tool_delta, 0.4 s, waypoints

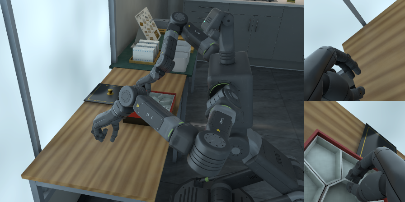R -27 706 1299, 0 100 -1, -96 1 28, 0, tips 15 39 124, 24 51 126, 7 53 125, -10 43 56, -22 42 51. L -148 631 848, 0 100 0, 98 0 -21, 23, tips 16 -28 125, 24 -66 125, 6 -66 125, -10 -41 66, -21 -39 59. Base. Camera 797, 1 49 87, 100 -2 0

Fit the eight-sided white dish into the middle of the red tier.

R500499507500500500500t502516495i498493497m499494497r500499501l500500500 L500500500500500500499t500500500i500500500m500501500r500500500l499500499 B500500500
